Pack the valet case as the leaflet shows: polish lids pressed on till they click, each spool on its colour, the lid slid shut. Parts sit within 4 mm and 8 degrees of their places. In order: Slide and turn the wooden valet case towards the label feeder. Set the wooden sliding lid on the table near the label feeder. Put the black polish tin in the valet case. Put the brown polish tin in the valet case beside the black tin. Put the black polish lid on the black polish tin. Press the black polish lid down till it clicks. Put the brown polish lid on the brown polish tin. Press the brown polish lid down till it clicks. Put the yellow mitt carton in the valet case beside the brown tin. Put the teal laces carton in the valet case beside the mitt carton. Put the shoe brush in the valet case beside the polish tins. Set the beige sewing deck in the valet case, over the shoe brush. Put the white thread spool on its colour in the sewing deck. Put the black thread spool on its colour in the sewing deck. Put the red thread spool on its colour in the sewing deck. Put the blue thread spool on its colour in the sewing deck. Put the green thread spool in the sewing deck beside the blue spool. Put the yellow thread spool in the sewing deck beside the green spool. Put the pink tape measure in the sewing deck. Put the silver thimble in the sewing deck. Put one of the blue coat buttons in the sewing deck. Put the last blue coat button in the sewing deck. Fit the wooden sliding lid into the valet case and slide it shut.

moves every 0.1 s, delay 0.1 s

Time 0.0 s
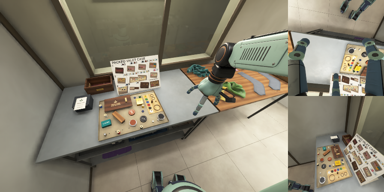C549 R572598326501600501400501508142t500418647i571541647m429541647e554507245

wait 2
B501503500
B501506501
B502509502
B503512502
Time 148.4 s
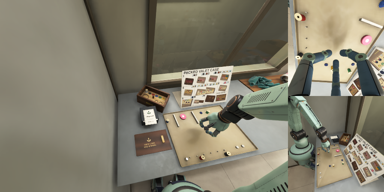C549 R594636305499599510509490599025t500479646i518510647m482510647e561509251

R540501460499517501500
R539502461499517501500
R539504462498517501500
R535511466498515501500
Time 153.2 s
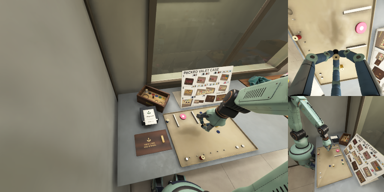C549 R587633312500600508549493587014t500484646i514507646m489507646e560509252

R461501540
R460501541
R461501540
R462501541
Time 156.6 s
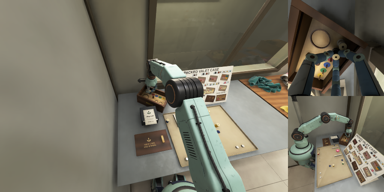C549 R511644392499600505548496587014t500484646i514507646m488507646e533560307

R501501500499500500500
hold
hold
Rt500507497i492497496m508496496
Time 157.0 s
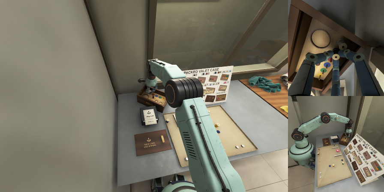C549 R512644391499600505548496588014t500484646i514507646m488507646e533560307

Rt500502499i497499499m503499499
Rt500499500i501501500m499501500
Rt500497500i503502500m497502500
Rt500496500i504502500m496502500
R500500501
hold
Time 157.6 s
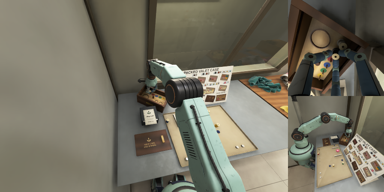C549 R512644391500600505548496588020t500480647i517507646m486507646e533560307

Rt500500499i502503501m497503501
R500499501t500501500i502503501
R499492500i503504501m497504501
R498483499m498504500
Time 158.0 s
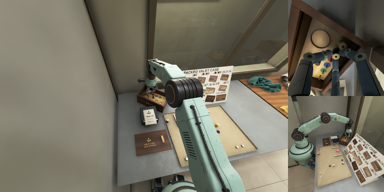C549 R511644391500600505548496587022t500480646i518508646m484508646e533560307

R499479498i502503500
R499480499t500499500i499500500m499501500
R499484500m499500500
R500489500
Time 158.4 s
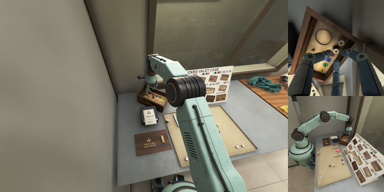C549 R511635391499600505548496587026t500480647i519511647m483511647e533557306

R500495500
hold
R500500500
hold
B499500501
B496499510
